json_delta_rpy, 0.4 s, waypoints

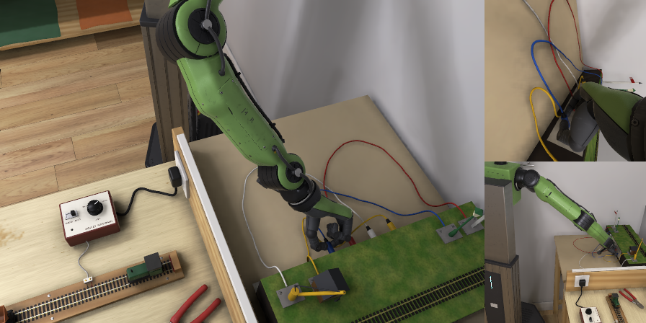R 302 -669 41, 20 -67 -71, 89 43 -15, 2, tips 19 33 107, 19 56 108, 6 45 64, -10 43 56. Base. Camera 76 -1001 841, 4 55 -83, 100 4 7

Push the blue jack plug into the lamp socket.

{"arm": {"position": {"x": 0.0, "y": -8.0, "z": 1.2}, "rotation": {"roll": 0.4, "pitch": -1.4, "yaw": 0.0}, "grip": 0.01, "thumb": {"thumb_x": 1.7, "thumb_y": 22.9, "thumb_z": -15.2}, "index": {"index_x": 4.8, "index_y": -21.0, "index_z": -15.8}, "middle": {"middle_x": 0.0, "middle_y": 0.0, "middle_z": -1.1}, "ring": {"ring_x": 0.0, "ring_y": 0.0, "ring_z": 0.1}}}
